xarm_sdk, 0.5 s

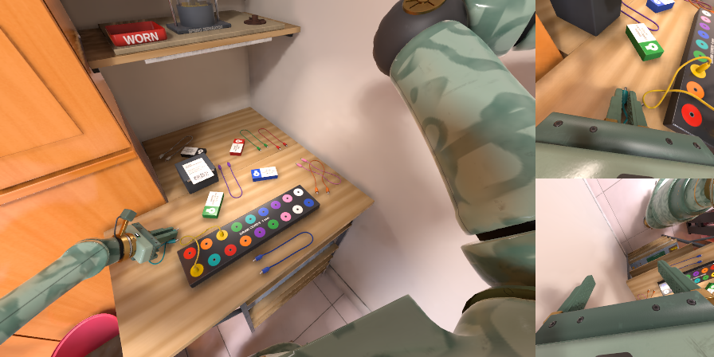R 141 -489 380, 0 0 -100, 0 100 0, 110. L 529 149 15, 43 -65 -63, -83 -55 0, 11. Base. Head -20 47. Camera 135 -28 591, 64 -24 -73, -34 -94 0
right.set_servo_cartesian([141.0, -489.4, 380.0, 180.0, 0.0, -180.0])
right.set_gripper_position(850)
left.set_servo_cartesian([529.4, 149.2, 15.3, -179.8, -51.0, -56.6])
left.set_gripper_position(84)
base.move(0.0, 0.0, 0.0)
head.move(-20.1, 46.8)

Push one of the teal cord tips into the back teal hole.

right.set_servo_cartesian([141.4, -489.5, 380.1, 180.0, 0.0, -180.0])
left.set_servo_cartesian([527.2, 145.0, 29.8, -176.2, -51.3, -62.4])
left.set_gripper_position(1)
base.move(-0.1, 0.0, 0.0)
